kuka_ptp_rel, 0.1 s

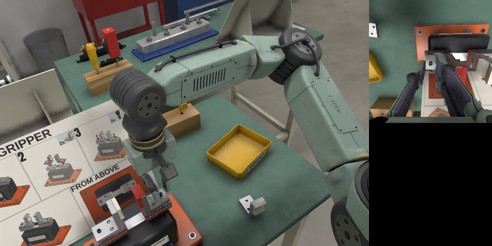R joints 33 111 -71 114 118 -98 97, 574 196 193, 0 0 -100, 18 98 0, 18. Torso joints 613. Base. Camera 247 363 697, 59 -45 -67, -66 -75 -8

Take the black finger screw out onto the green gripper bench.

PTP_REL {A1 0.05, A2 -0.23, A3 -0.26, A4 0.24, A5 -0.30, A6 0.21, A7 0.02}
